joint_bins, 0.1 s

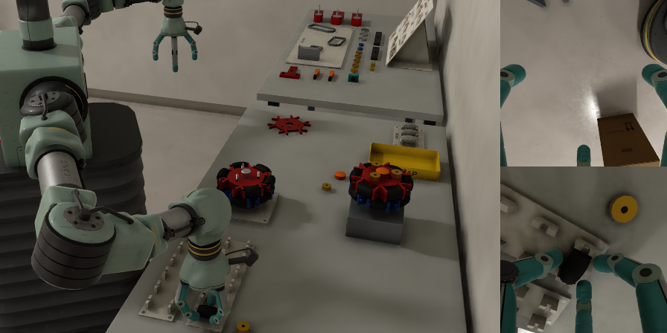R joints 101 90 -123 132 -131 87 -41, 280 -418 851, 0 0 -100, -50 -87 0, 34, tips 0 -34 146, 18 10 146, -18 11 147. L joints 111 82 -105 81 -128 118 -140, 397 608 1000, 0 0 -100, -16 -99 0, 133, tips 0 75 147, 64 -37 147, -65 -37 146. Torso joints 362. Base. Camera 118 -1229 1651, 25 83 -50, 96 -27 2

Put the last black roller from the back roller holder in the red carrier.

128 128 128 128 128 128 128 62 128 128 128 128 128 128 128 128 128 128 128 128 128 128 128 128 240 128 128 128 128 128 128 128 128 128 128 128 128 128
